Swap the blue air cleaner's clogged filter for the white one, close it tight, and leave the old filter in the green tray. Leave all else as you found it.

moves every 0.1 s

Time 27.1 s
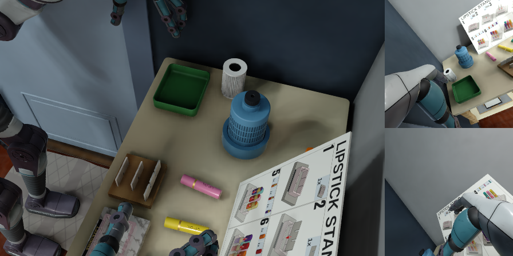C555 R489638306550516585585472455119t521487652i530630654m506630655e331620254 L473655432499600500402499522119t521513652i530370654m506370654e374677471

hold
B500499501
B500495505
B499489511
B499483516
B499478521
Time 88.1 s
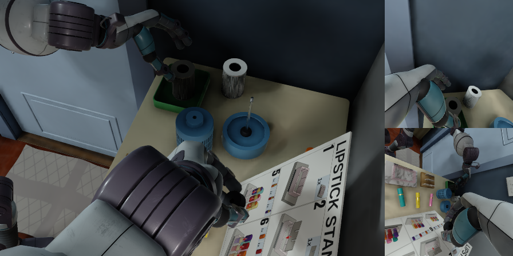C555 R513631313562579503467522592020t521538653i534578654m509579654e421564203 L490667419564575483474500404088t521496653i534388655m509388655e358666461

L538491507500502499500e529495500
L536495506e527496498
L530496505500501499500
L524496503
L518497502500501499500
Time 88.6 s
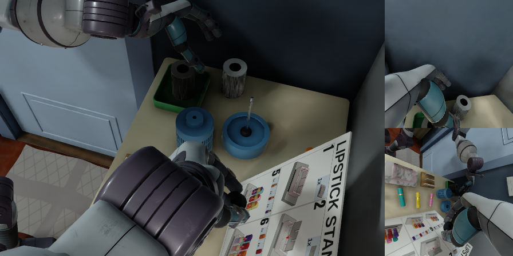C555 R513632313562579503467522592020t521538653i534578654m509579654e421564203 L507664422564575481471500404088t521497653i534388655m509388655e371664460

L513498502
L507500502
hold
hold
hold
L507508497t500497500i500503500m500503500
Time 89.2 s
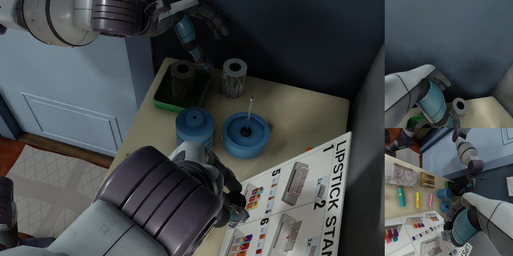C555 R513632313562579503467522592020t521538653i534578654m509579654e421564203 L511664423564574481471501404088t521497653i534388655m509388655e373663459

L515517495t500496500i500504500m500505500e508500495
L520523493t500496500i500504500m500505500
L520523493t500496500i500504500m500504500
L517521494t500496500i500504500m500503500
L514516495t500499500i499500500m500501500
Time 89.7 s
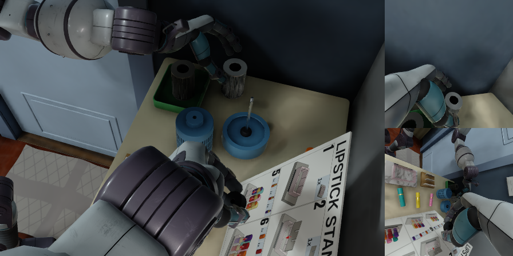C555 R513632313562579503467522592020t521538653i534578654m509579654e421564203 L520674419564574481471501404077t521491653i534394655m509394655e378664455

L510511496t500495500i500502500m500504499
L507508497t500498500i500501500m500501500
L504505500t500496500i500502500m500502500
L501502500t500501500m500498500
Lm500499500
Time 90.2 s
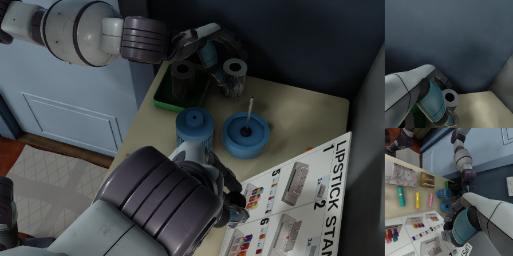C555 R513632313562579503467522592020t521538653i534578654m509579654e421564203 L523678418564574481471501404071t521487653i533396655m509396654e380664452

hold
Lt500499500i500501500m500502500
Lt500495500i500505500m500505500
Lt500491500i500508500m500509500
Lt500489500i500510500m500510500
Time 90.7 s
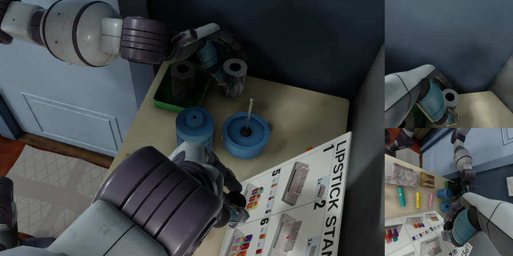C555 R513632313562579503467522592020t521538653i534578654m509579654e421564203 L523678418564574481471501404060t521482653i533402655m509403654e380664452

Lt500490500i500510500m500510500
Lt500497500i500505500m500505500
Lt500501500i500501500m500501500
Lt500495499i500502499m500502499
Lt501488498i500505499m500505498
Lt501484497i499507499m500507498
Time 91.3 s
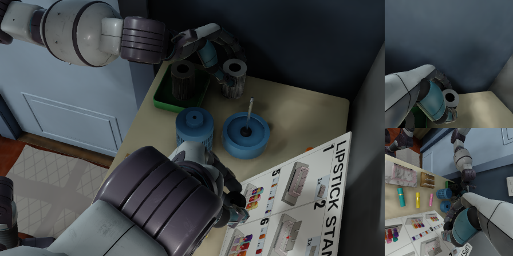C555 R513632313562579503467522592020t521538653i534578654m509579654e421564203 L523678418564574481471501404050t522478653i534408654m509407654e379664452

L500498500t501486498
L500491500t501485498i499509499m499509498e504497504
L500483500e507496505
L500473498e510495503
L501465495t501484497e513495500
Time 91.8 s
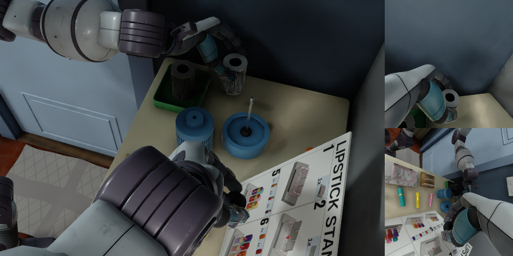C555 R513632313562579503467522592020t521538653i534578654m509579654e421564203 L523672418564574481471501404049t522478653i533409655m509408654e382663453

L502455489500502500500e518493498
L501452484500503501500e522493496
L502449480500504501500e526492494
L503449477500504501500e529490492
L504450474500504500500e531489489
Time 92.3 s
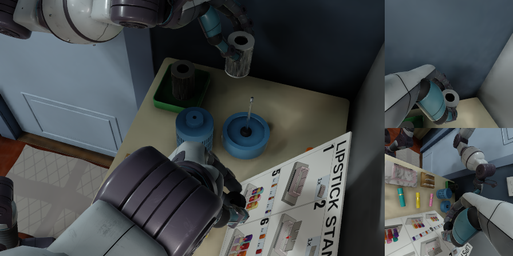C555 R513632313562579503467522592020t521538653i534578654m509579654e421564203 L524647410563574478466500406049t522478653i533409655m509408654e393659451

L503453471500505500500e531489487
L503463466500505500500e528491484
L505473463500506500500e525492482
L505488462500506500500e517496481
L504500465500506500500e510499484
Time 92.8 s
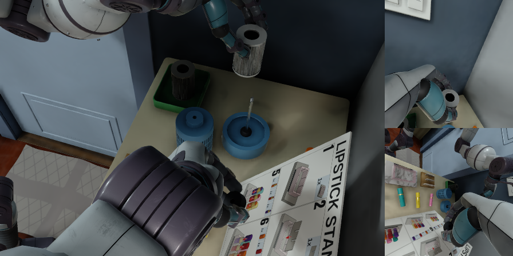C555 R513632313562579503467522592020t521538653i534578654m509579654e421564203 L525631392561574472458501409049t522478653i533409655m509408654e406655443

L504506471500505500500
L503508477500504500500
L502509483499503500500
L501508488499502500500
L500504494
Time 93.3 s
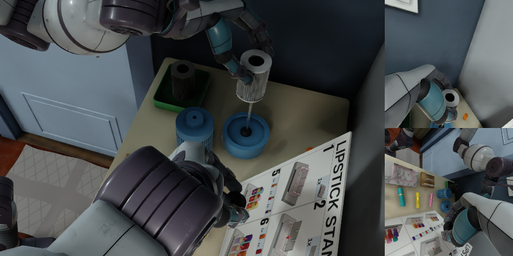C555 R513632313562579503467522592020t521538653i534578654m509579654e421564203 L527635381559574468452500412049t522478653i533409655m509408654e407656437

Lt500484498
L500500500
hold
hold
L503501502501500499500
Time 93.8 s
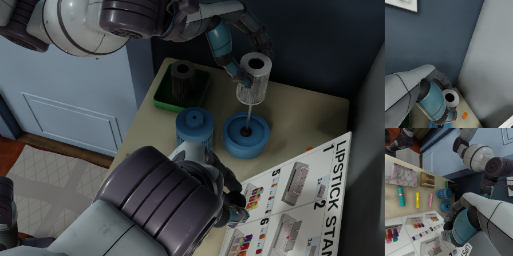C555 R513632313562579503467522592020t521538653i534578654m509579654e421564203 L527635380559574468452500412049t521478653i533409655m509408654e407656437

L505504504502500499500
L504509504
L502515502e494502505
L500522501e490504505
L500528501e487506504
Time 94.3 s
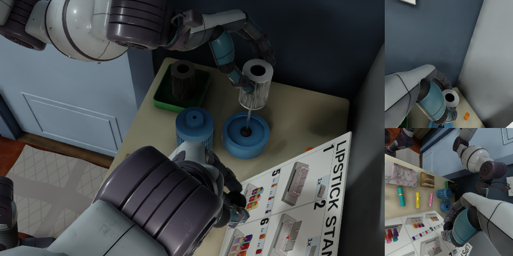C555 R513631313562579503467522592020t521538653i534578654m509579654e421564203 L528642382559574469452502412049t521478653i533409655m509408654e405657439

L500534500e485509502
L500537500e484509502
L500536500e484509502
L500533500e486507502
L500529500
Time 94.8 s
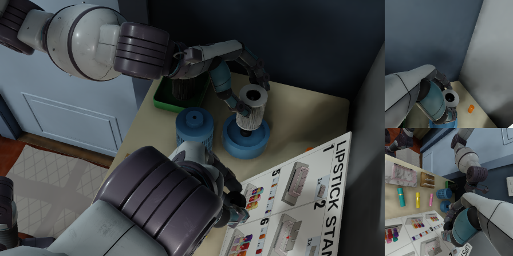C555 R513632313562579503467522592020t521538653i534578654m509579654e421564203 L528660381559574469452502412049t521478653i533409655m509408654e398661440

L500525500
L500520500
L499517500
L499512500
L500507501
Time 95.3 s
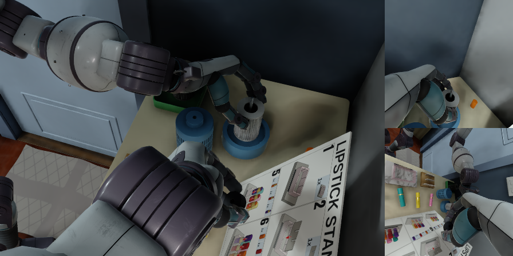C555 R513631313562579503467522592020t521538653i534578654m509579654e421564203 L528669381559574469452502412049t522478653i533409655m509409654e394663439

L501504501
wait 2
Lt500492499i500504499m500503499
L501501501500499500500t499500500i500500501m500501500
Lt500501500i500499500m500499500
L500501500501498500500i500499500
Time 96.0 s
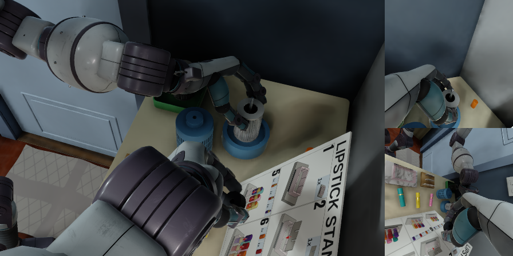C555 R513632313562579503467522592020t521538653i534578654m509579654e421564203 L528669382559574469453501412052t522481654i533409655m509408654e393663438

Lt500499500i500499500m500498500
L500500499500498500500t500501500i500498500
Lt500504500i500495500m500495500
L499499500500499500500t499508500i500491500m500492500e502499501
L495494503t499509500i500489500m500490500e500499505
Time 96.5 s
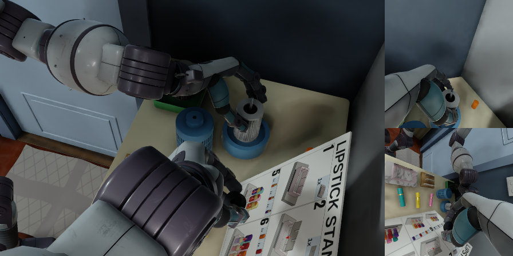C555 R513632313562579503467522592020t521538653i534578654m509579654e421564203 L528669382560574471455502411062t522485654i534403655m509402654e394664437

L489487505t500509500i500489500m500489500e496500507
L480481507t500509499i500489499m500489500e491501509
L471479508500500499500t500510499i500489499m500489500e485502513
L460483507497502496500t500511500i500489500m500489500e469507520
L451491505494503492500i500492500m500492500e452510525
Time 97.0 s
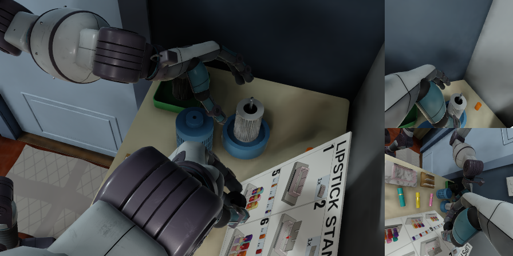C555 R513632313562579503467522592020t521538653i534578654m509579654e421564203 L517660385562572470455502411096t521500653i534384655m509385655e387665444

L447505504493504490500m500495500e440511527
L450515502494504490500e437508525
L457523501495504492500e442505521
L465523500495503493500e449501517
L472522500496502494500e458500513
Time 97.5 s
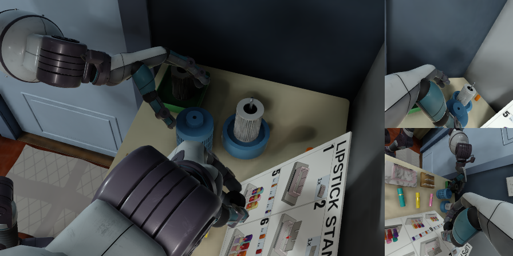C555 R513631313562579503467522592020t521538653i534578654m509579654e421564203 L494666386570559459449500414104t521504653i534380655m509380655e358668455

L477519500497502495500
L482516500498502496500
L488511500498501497500
L493506500
hold
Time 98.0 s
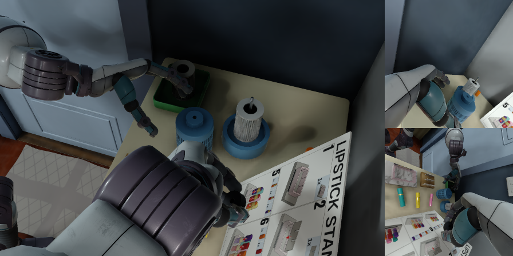C555 R513631313562579503467522592020t521538653i534578654m509579654e421564203 L485673386572553456448500415104t521504653i534380655m509380655e346668458

hold
hold
hold
L509506495t500499500i500502500m500502500
L517512490i500501500m500501500e514504489
L523516486t500495501i500503501m500503500e518505486
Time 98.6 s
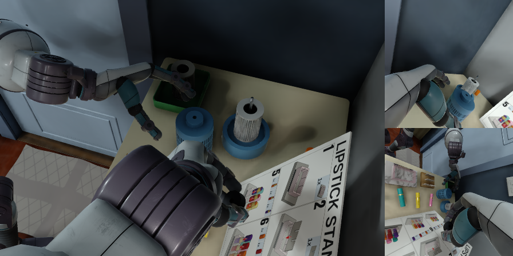C555 R513631313562579503467522592020t521538653i534578654m509579654e421564203 L489675384572553456448500415102t521504653i534381655m509381655e348669456

L523516486t500499500i500502500m500501500e518505485
L520515488i500501500
Rt501513496m500493497 L516512490t500495500i500502500m500503500
L511508493t500500499i500500499m500501500
L508506495t500499500i500501500m500501500
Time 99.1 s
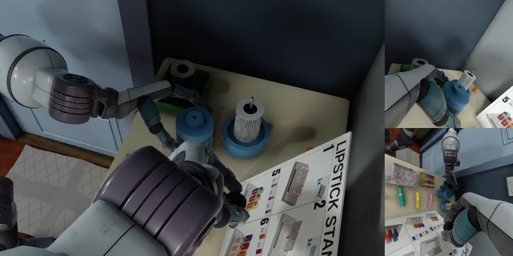C555 R513631313562579503467522592020t521537653i534577654m509579654e421564203 L498682378572553456448500415095t522499654i533384655m509384655e356671448

Lt500502500i500499500
hold
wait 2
Lt500499500i500502500m500502500
Lt500496500i500505500m500505500
Lt500492500i500508500m500508500
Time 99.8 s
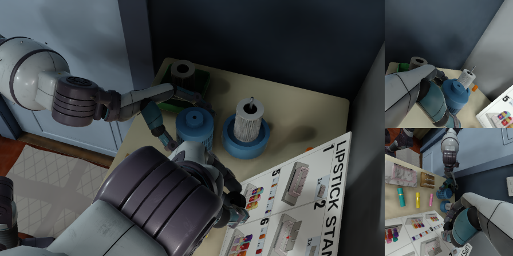C555 R513632313562579503467522592020t521537653i534577654m509578654e421564203 L499683377572553456448500415093t522500654i533386655m509386654e356671448

Lt500490500i500510500m500510500
Lt500490500i500510500m500511500
Lt500491500i500505500m500505500
Lt500501500i501500500m501500500
Lt500493500i500503500m500503499
Lt500485500i499508500m500508499
Lt501479499i499510500m500511499
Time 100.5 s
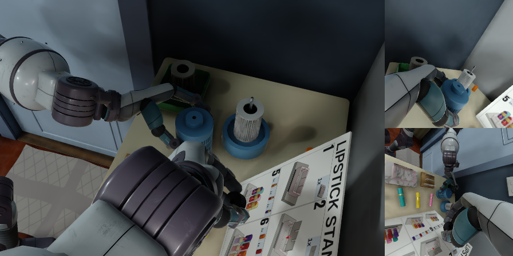C555 R513632313562579503467522592020t521537653i534577654m509578654e421564203 L499683377572553456448500415074t522490654i534396655m509396654e356671448

L500499500
L500493500t501478498i499511499m500512498
L500484500e505498503
L501474500e509497504
L503468500e513497503
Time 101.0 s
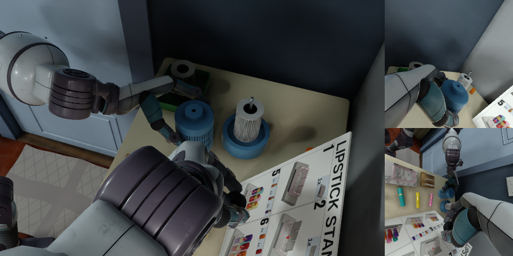C555 R513631313562579503467522592020t521537653i534577654m509578654e421564203 L499675377573553456448500415073t521490653i534397655m509396655e358671449

L507460500e518498501
L510455501e523497499
L514450501500499500500e528496497
L515450501e532494495
L517450501e535493494
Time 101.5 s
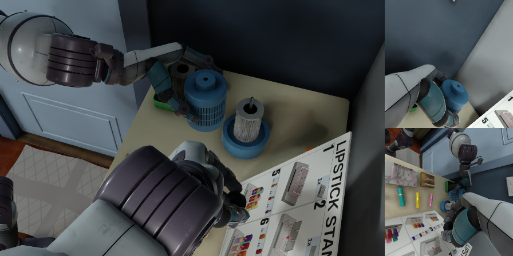C555 R513631313562579503467522592020t521537653i534577654m509578654e421564203 L505652378573553456449500414073t521490653i534397655m509396654e370669447

L519453502500499500500e536492493
L523458503e537491492
L527467503500499500500e535491491
L529482503501499500500e529492492
L530493503500498500500e523493493
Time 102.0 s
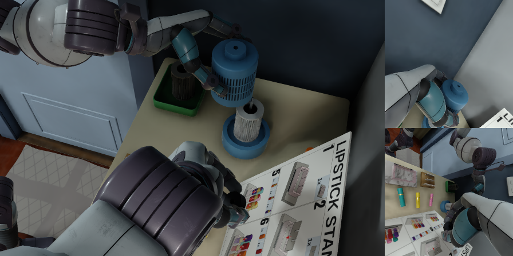C555 R513632313562579503467522592020t521537653i534577654m509578654e421564203 L518636379573553458450500413073t521490653i534397655m509396654e388665443

L526503503e515495495
L520508503500499499500e509497496
L514509502500499499500e504499497
L509507501
L505503501
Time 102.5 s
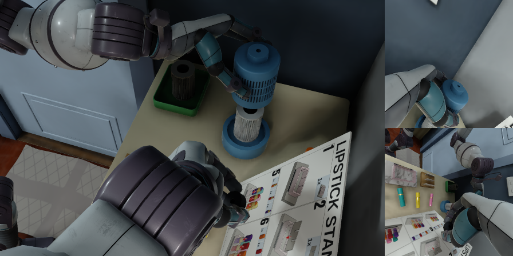C555 R513631313562579503467522592020t521537653i534577654m509578654e421564203 L527639380574553459451500413073t521490653i534397655m509396654e392663441

L501502500
Lt503478498m499511498
hold
L500501500
L500508500
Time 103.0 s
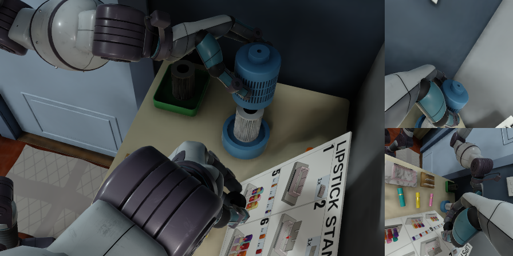C555 R513631313562579503467522592020t521537653i534577654m509578654e421564203 L527640380574553459451500413073t523490653i533397655m508396654e392663441

L500517500
L500526501e490504502
L500529501e489504503
L500531501t500478498e488504501
L500531501e488505499
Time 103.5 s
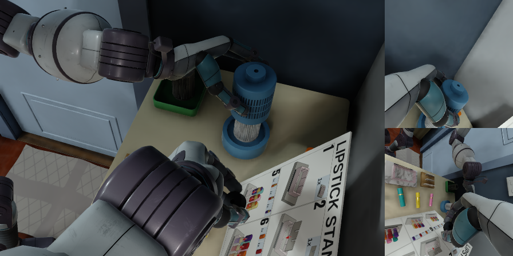C555 R513631313562579503467522592020t521537653i534577654m509578654e421564203 L527654380574553459452500413073t522490653i533397655m508396654e387665442

L500528501e490504500
L500525501e492503500
L500520501
L500517501
L500513500
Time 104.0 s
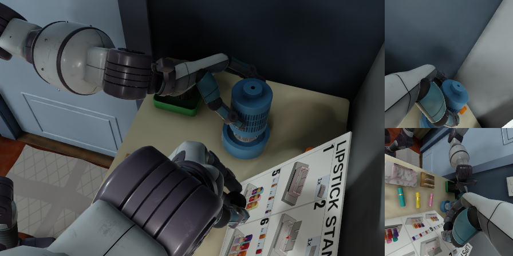C555 R513632313562579503467522592020t521537653i534577654m509578654e421564203 L527665381574553459451500413073t522490653i533397655m508396654e383667442

L500509500
hold
hold
hold
L500500500
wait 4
L499501500
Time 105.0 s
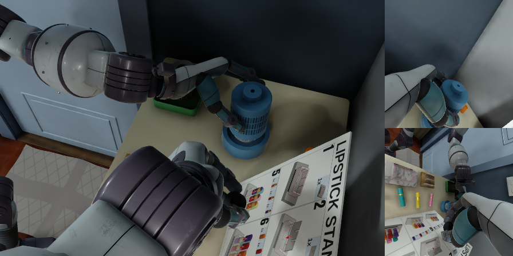C555 R513632313562579503467522592020t521537653i534577654m509578654e421564203 L527666381574553459452500413073t522490653i533397655m508396654e382667441

L499503501
L500505501
L500506500
L500506499
L500506500e500500502
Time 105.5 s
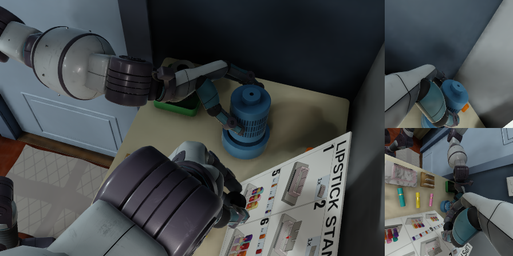C555 R513632313562579503467522592020t521537653i534577654m509578654e421564203 L527669381574553459452500413073t522490653i533397655m508396654e381668441

L500506500t500478498m500511498e500499502
L500506501
L500506500
L499506500
L499506500
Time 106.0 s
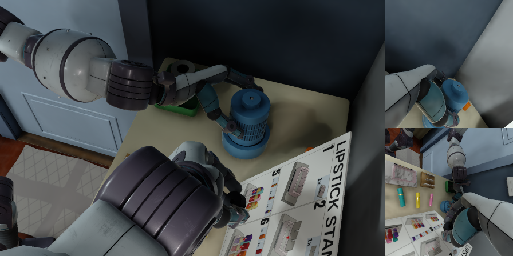C555 R513632313562579503467522592020t521537653i534577654m509578654e421564204 L527672381574553459452500413073t522490653i533397655m508396654e380668441

L500506500
L500506500
L500505500
L500503500
hold
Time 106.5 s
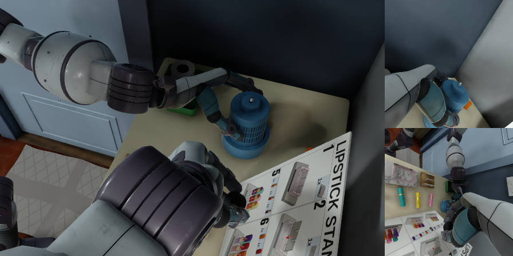C555 R513631313562579503467522592020t521537653i534577654m509578654e421564203 L527674381574553459452500413073t522490653i534397655m509396654e380668441

hold
R502501507499497502500
R505502514498493504500
R507502522496490506500t502515497i498491497e529498520
R509503527495488506500t502514497e535497526
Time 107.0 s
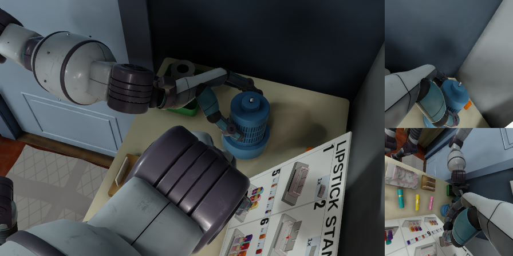C555 R515633319556582506457523587020t521537653i533577654m509578654e427564208 L527675381575553459452500413073t522490653i534397655m509396654e379668440

R509502531494486507500t502516496
R510503533494485508500t502519495i499490497m499492498
R511503534494484509500t502521494i498489496m499491497
R510504534494484509500
R510504535494484508500e539499546
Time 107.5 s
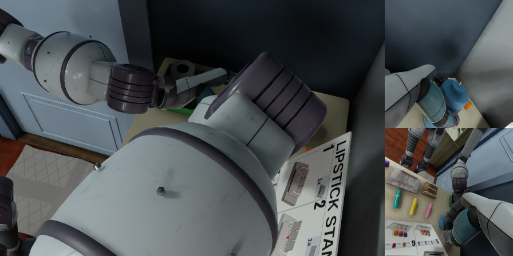C555 R519635336541590512431522569019t522538653i533577654m509578654e447565226 L527675381575553459452500412073t522490653i534397655m509396654e380669440

R510504535493485508500
R511504535493485508500
R511504535494484508500
R510504535494484508500e530500558
R510504535493484508500
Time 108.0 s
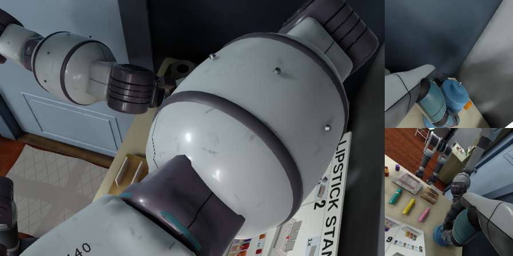C555 R523637354524596511412517544020t521538653i533577654m509578654e465566253 L527675381575553459452500412073t522490653i534397655m509396654e380669440

R510503535493485508500
R510506535493485508500
R510505534493485507500e518502569
R510505533493485507500e514501571
R509504530494486506500e510502568
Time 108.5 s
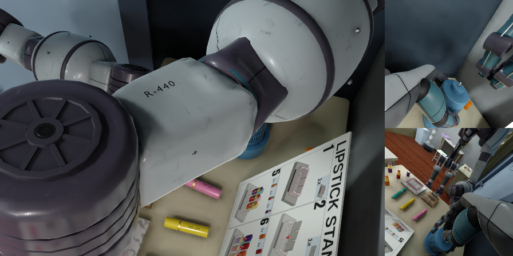C555 R528639371507600505402506517020t521537653i533577654m509578654e475567287 L527675381575553459452500412073t522490653i534397655m509396654e379668440

R507505526495487506500e505504562
R506505519495489504500
R504506513496492503500
R503511510497496501500
R503515508t501517495i499491497m500493497
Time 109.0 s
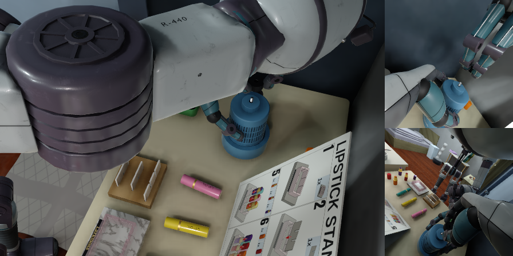C555 R530643379500600500400500502020t521537653i533577654m509578654e476569311 L527675381575553459452500413073t522490653i534397655m509396654e380668440

R502515505t500514496i499492498m500494498
R501511501
R500506500t501514496
hold
hold
hold
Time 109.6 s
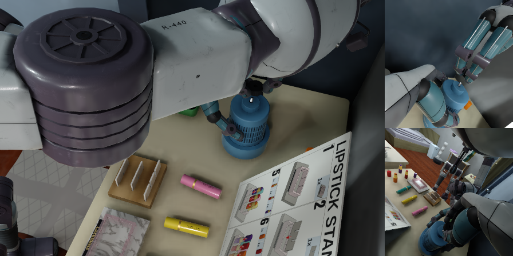C555 R530646380500600500400500503020t521537653i533577654m509578655e476572314 L527675381574553459452500413073t522490653i534397655m509396654e379668440

hold
R500502500
R499503500
R499505500
R500505500
R500506500
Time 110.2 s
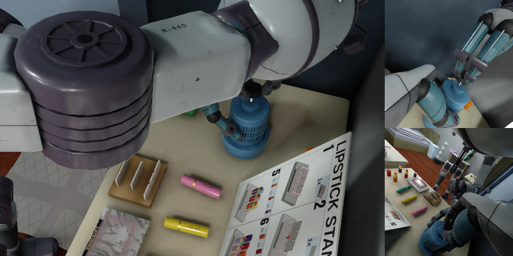C555 R530648380500600500400500503020t521537653i533577654m509578655e476573314 L527675381574553459452500413073t522490653i534397655m509396654e379668440

R500506500
R500506500
R501506500
R501506500
R500507501
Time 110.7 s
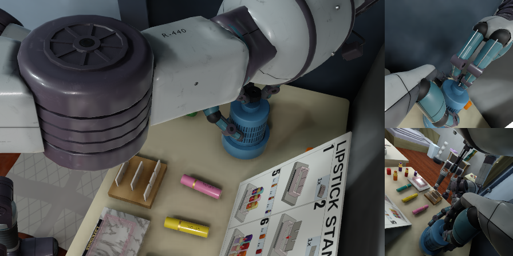C555 R530651380500600500400500503020t521537653i533577654m509578655e476575315 L527675381574553459452500413073t522490653i534397655m509396654e379668440

R500507501
R500500500t501515496m500494497 L500500500
Rt501517495i499491497m500493497
hold
Rt502517495
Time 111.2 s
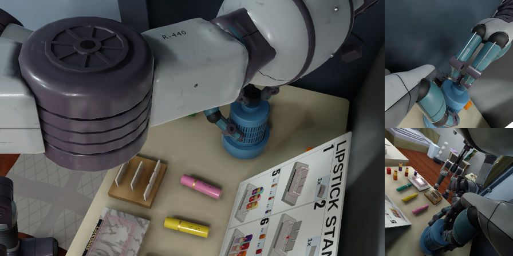C555 R530652380500600500400500503020t521537653i534577654m509578654e475575315 L527675381574553459452500413073t522490653i534397655m509396654e379668440

hold
hold
hold
R501501500t502514497i498493498m500494498
R503501500
R502502502
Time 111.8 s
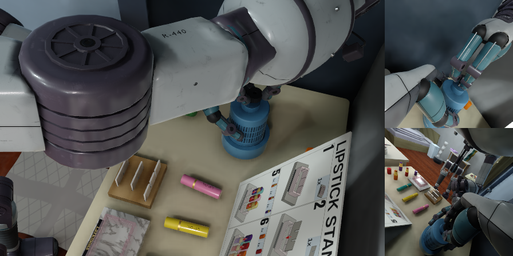C555 R530652380500600500400500503020t521537654i533577654m509578654e475575316 L527674381574553459452500413073t522490653i534397655m509396654e380668440

R500502503
R498502503t501516496i499492498
R496502502t501518495i499491497m500493497
R496502499t502520494i499490497m500492497
R497502497t502521494m500491497
